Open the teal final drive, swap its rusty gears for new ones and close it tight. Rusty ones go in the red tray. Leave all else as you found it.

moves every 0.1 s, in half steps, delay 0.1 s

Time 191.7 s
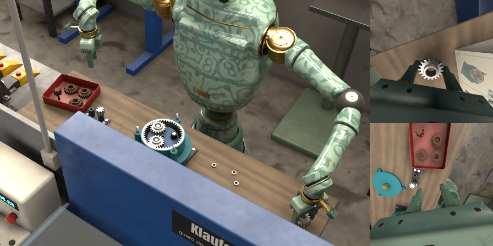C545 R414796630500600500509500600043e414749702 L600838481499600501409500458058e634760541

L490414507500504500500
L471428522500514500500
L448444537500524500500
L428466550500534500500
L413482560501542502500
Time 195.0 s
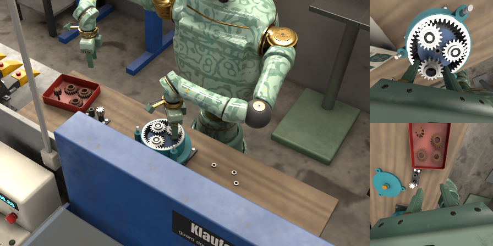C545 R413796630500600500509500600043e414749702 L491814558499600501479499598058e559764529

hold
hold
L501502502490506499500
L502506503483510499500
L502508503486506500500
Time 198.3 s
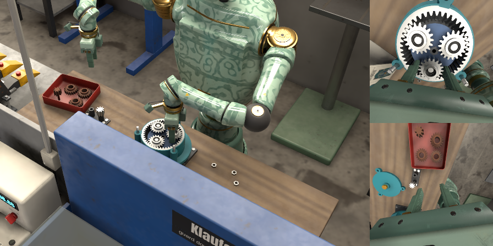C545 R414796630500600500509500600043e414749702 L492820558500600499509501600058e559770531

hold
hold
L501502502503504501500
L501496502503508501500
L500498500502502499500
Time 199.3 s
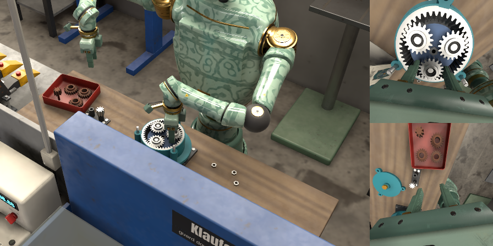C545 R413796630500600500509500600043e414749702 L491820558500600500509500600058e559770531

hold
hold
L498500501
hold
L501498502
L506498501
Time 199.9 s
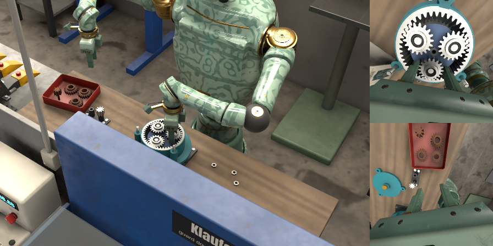C545 R413796630500600500509500600043e414749702 L491820558500600500509500600058e559770531

hold
L500500500
L500504500
L501506502
hold
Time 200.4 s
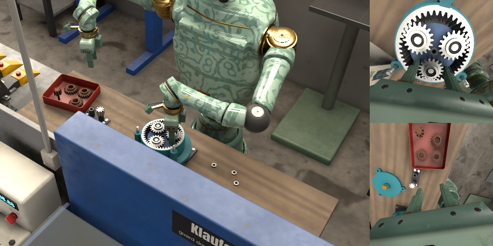C545 R413796630500600500509500600043e414749702 L492821558500600500509500600058e559770531

hold
L500500500500500500510
L500500500500500500505
hold
hold
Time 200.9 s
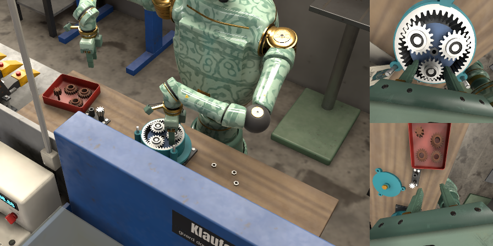C545 R413796630500600500509500600043e414749702 L492821558501600500509500600063e559771531

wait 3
R504518481 L501478502
R508542461 L503456501
R511566437500498500500 L510450493499498503500
R514582423501498502497 L520454487501496502500
R517586417499498503500 L534464480500494500500
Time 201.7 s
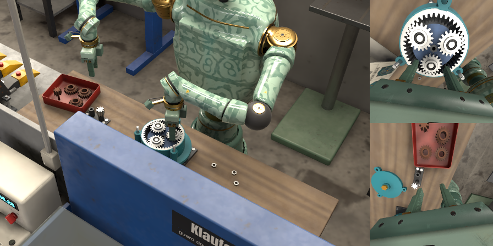C545 R415805622500600500508500600043e411754694 L492814558500600500509500600063e560765529

R516584420498498501500 L549476472499492498500
R513566436498498501500 L568482462500490500500e572490481
R509546456498498501500 L588482451502488499500e598494481
R506522477 L604480443502484499500
L609478440500484500500
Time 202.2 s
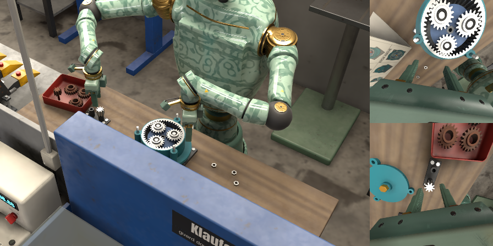C545 R418825604500600500506500600040e408767675 L508807548499600500501500600063e577760524

L611476439500484500500
L611478439501484497500
L609478437501484497500
L609478437502482499500
L606480439500482500500
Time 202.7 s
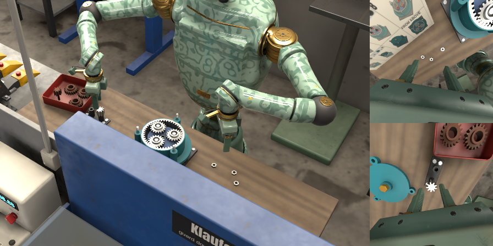C545 R419825603500600500506500600040e409768675 L538801531499600500485500599063e610756527

L599480444499486498500
L578484455501488497500
L554490469
L528496484499496498500
hold
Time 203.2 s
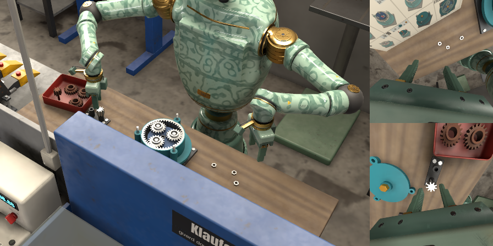C545 R419825603500600500506500600040e409768675 L561797517500600500473500596063e630753537

hold
L500498500500500500500
R502500499500502500500
R506508498500514500500
R512518499500526500500
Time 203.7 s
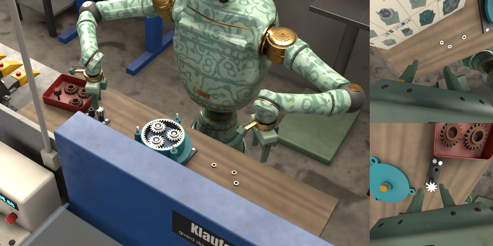C545 R419825603500600500507500600040e409768674 L562796517500600500472500596063e631752538

R512522499500524500500
R507522500500514500500
R503526501500506500500
R500526500
R500516500
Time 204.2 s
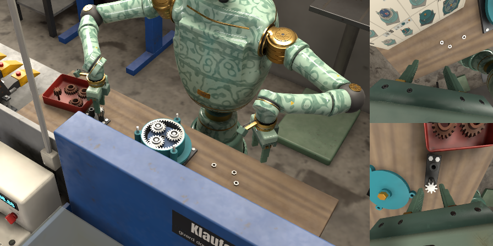C545 R421831603500600500523500597040e409772674 L562796517500600500472500596063e631752538

hold
hold
R501500502500502500461
hold
R500500500500500500500
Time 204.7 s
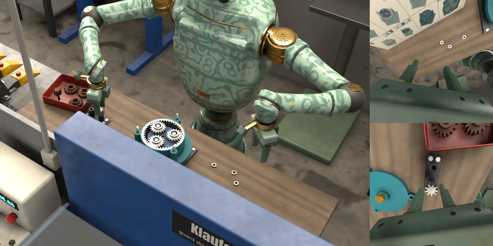C545 R421834602500600500523500597031e410773674 L562796517500600500472500596063e631752538

hold
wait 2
R500472500
R500444500
R501424502
R503416501 L501500502
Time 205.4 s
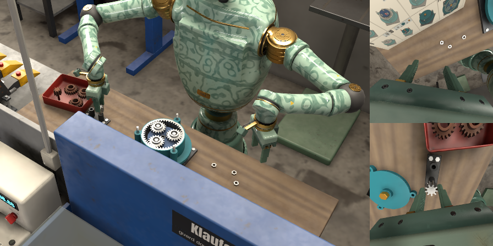C545 R421828602500600500523500597031e409770674 L562796517500600500472500596063e631752538

R503412498
R510414493
R528428481
R548444468
R561466457
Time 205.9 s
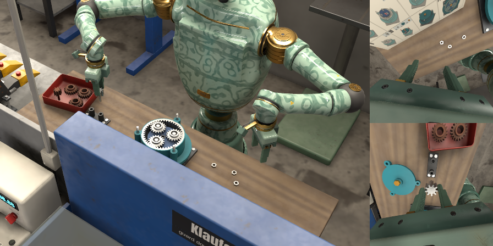C545 R424806600500600500523500597031e407762670 L562796517500600500472500596063e631752538

R568484450
R571492448
R571494451
R571494451
R572494450e521490426
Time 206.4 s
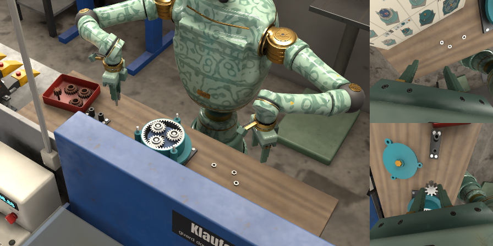C545 R442801587499600500523500597031e409762649 L562797517500600500472500596063e631752538

R572492450e525484426
R571492451
R571494451
R571496451e539488431
R571498451
